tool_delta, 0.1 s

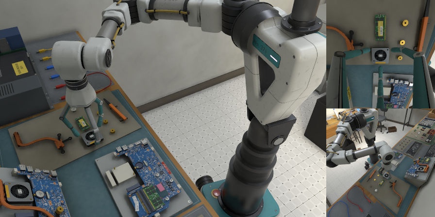R -238 659 599, 0 100 0, 100 0 8, 74, tips 0 -44 199, 38 22 199, -38 21 199. Base. Camera 694, 0 68 74, 100 0 0

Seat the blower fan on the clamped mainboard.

R500500511500500500501t500500500i500500500m500500500 B500500500
